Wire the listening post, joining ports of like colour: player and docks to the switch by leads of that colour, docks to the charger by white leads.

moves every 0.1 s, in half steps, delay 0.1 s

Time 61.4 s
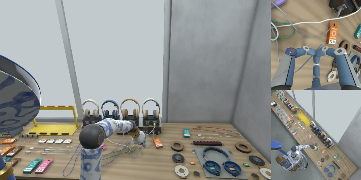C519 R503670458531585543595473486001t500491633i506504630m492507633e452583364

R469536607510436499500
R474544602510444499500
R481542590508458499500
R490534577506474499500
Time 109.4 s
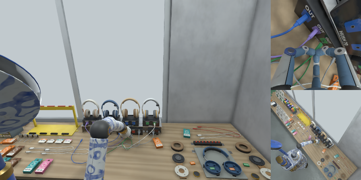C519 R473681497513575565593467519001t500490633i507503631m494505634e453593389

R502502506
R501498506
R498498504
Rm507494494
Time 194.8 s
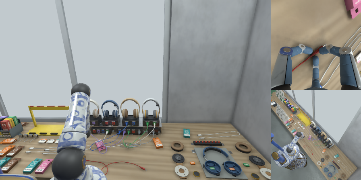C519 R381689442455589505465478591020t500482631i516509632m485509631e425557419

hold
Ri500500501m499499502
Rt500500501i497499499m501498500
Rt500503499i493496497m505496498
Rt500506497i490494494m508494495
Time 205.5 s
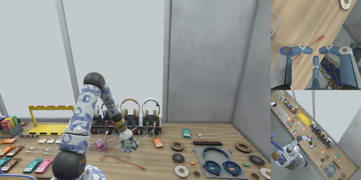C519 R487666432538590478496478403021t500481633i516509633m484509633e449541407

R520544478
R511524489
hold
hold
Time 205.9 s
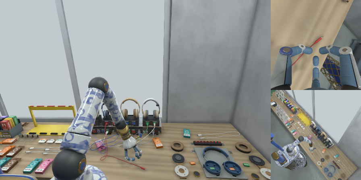C519 R491675427538589475489477403021t500481633i516509633m484509633e451547412

hold
R511520491500498500500
R525542484500496502500
R530556479500494502500
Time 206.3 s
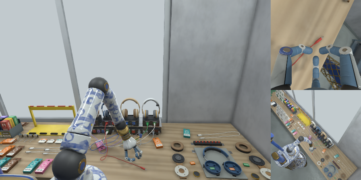C519 R492676427538589475490478403021t500481633i516509633m484509633e451548412

R529556482500494500500
R519548486
R509536493
R504520498
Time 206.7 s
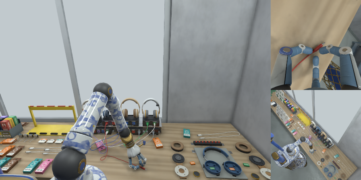C519 R497688423538589476493477403021t500481633i516509633m484509633e454557417

hold
hold
Rt500501502i498499500m501498501
Rt500503501i496498500m503497501
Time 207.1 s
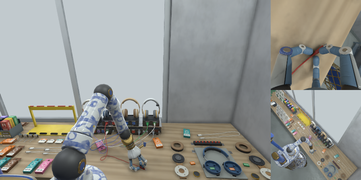C519 R498690423538589477493478403019t500483631i516509633m485510632e454558418

Rt500503501
Rt500503501i496498500m503497501
Rt500503501i496498501m503497501
Rt500504501
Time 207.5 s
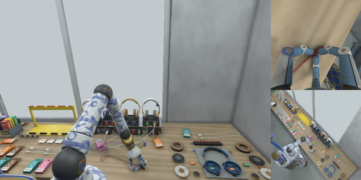C519 R498690423539589477493478403012t500486632i513508631m489507632e453558418

hold
Ri497498502m500500499
Rt500501498i499499500m503498497
Rt500504496i496498498m507496495
Rt500506495i494497497m510494493
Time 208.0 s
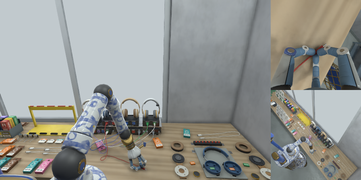C519 R498690423539589477493477403006t500490633i510506630m490506632e453558418

R500498500m509494494
R502488498t500505497
R502480498i498499501m507494495
R500476500t500504498i499500501m506495496
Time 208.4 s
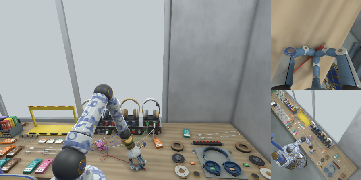C519 R498689423539589477493477403002t500490631i507504628m493506632e454558418

R500474502
R500472500
R498468500t500503498i500500501m505496496
R498468500t500503499i501501502m504496497
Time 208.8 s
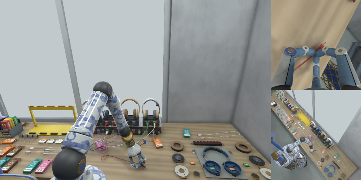C519 R498684423539589477493478403002t500490632i507504629m493506633e454553415

R500478500t500502499i502501502m503497498
hold
hold
Rt500502499
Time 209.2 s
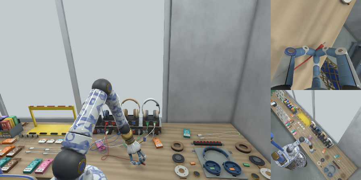C519 R498679423539589477494477403002t500490633i508504630m493506633e454549412

R500496502e494500501
R504478506498494498500t500503498i499500500m505496496
R509458513498486496500t500504498
R515442531495470490500m505495496
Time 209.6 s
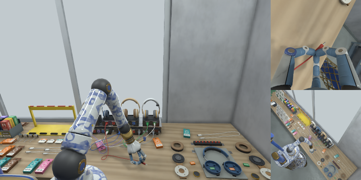C519 R498678423539589477495477403002t500490633i508504630m493506633e453548412

R520438546493456483500
R515448557492446479500t500504497i499499500
R507460562494444478500t500505497i498499500m506494495
R497472562498442476500i497499499m507494494
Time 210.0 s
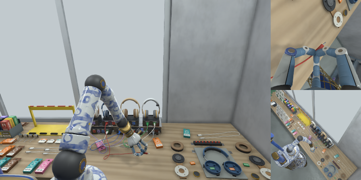C519 R502666432554583486519472406002t500491633i507504630m493506634e446543409

R489482561500442476500i497499499
R483490560502442476500
R481494556504442478500
R476500552504442482500
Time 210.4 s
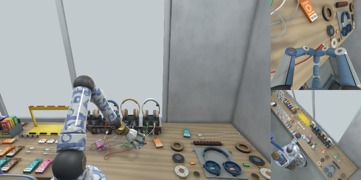C519 R501661445567573511551466421001t500491633i506504630m493506634e431545412

R474504554505440490500
R475508556500438502500
R473510558495436510500
R473514558491434513500
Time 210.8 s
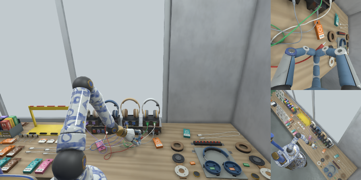C519 R496662457562568540576462447001t500491633i506504630m493506634e433545412

R471518561489434513500
R471520565487436513500
R471526567485436511500
R472540573485438509500
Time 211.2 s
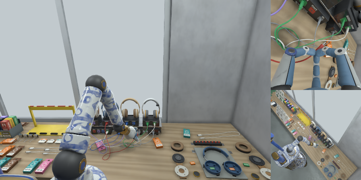C519 R489665471533575557594466490001t500491633i506504630m493506634e451544409

R474552574487442507500
R484556568492462505500
R493554557498482502500
R496546545500494502500
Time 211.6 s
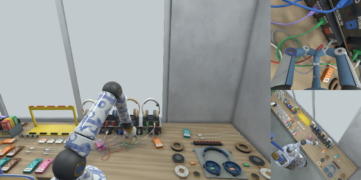C519 R483674486509581557591470529001t500491633i506504630m493506634e468554410

R499532532
R501516516
Ri498499499m507494495
Ri499500500m506495496
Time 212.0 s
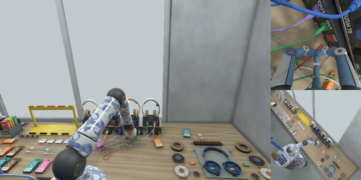C519 R483681493507582557590471531001t500491633i506504630m493506634e470563414

Rt500504497
R500500502
R501496510502498500500m506494495
R500492518
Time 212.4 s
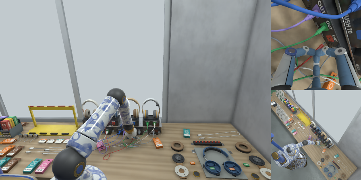C519 R483681493507581558591471531001t500491633i507504630m493506634e470563414

R502492520502498500500
R501494516502498500500
R503498512
R505504508
